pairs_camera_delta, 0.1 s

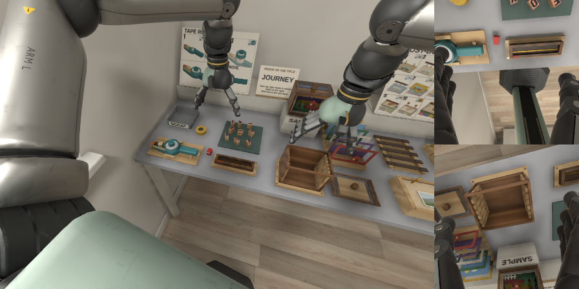R 298 -7 486, 0 67 74, -91 -30 27, 126, tips 0 -75 145, 23 74 147, 0 74 147, -23 74 147. L 1 -133 600, 0 67 74, 91 30 -27, 126, tips 0 76 145, 23 -74 147, 0 -74 147, -23 -74 147. Base. Camera 616, 0 -67 -75

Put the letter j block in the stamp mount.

R: position x=+0 y=+0 z=+0 | L: position x=+0 y=+0 z=+0
